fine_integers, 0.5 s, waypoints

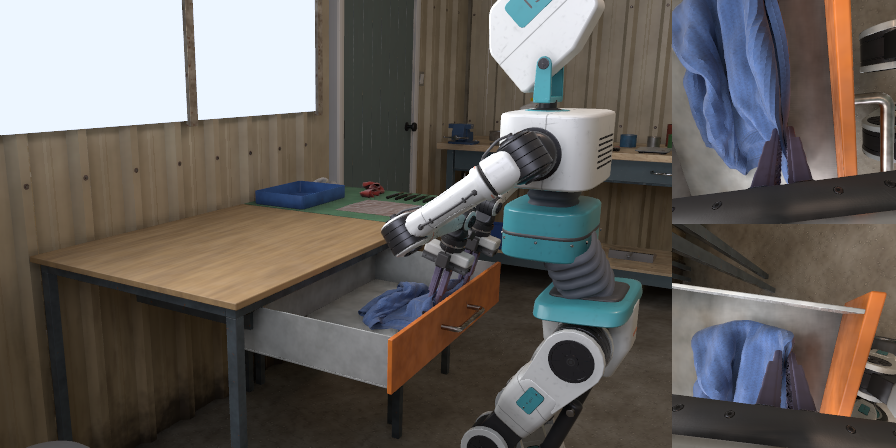R 347 -224 696, 27 0 -96, -96 0 -27, 7. L 346 -5 697, 27 0 -96, -96 0 -27, 8. Base. Camera -344 1608 1303, 52 -83 -22, -85 -53 0
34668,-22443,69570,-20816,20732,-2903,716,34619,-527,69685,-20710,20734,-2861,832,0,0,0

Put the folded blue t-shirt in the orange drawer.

33256,-22472,67161,-21694,21624,-1201,469,33181,-468,67265,-21680,21703,-1179,428,-18,1,-1
